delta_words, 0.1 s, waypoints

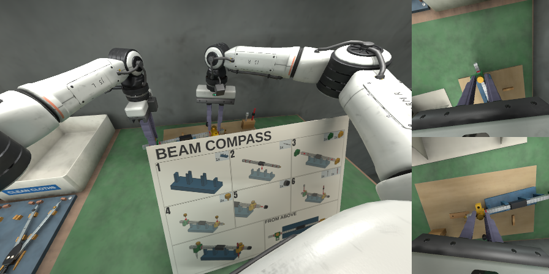R 34 358 462, 0 100 0, -100 0 10, 26. L -196 356 389, 1 100 0, -11 0 99, 26. Base. Head -25 42. Camera 462, 0 67 75, 100 0 0

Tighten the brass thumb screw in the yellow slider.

R left 1 away 1 tipaway 0 close 26 L right 1 down 1 tipaway 0 close 26 B500500500 E502499
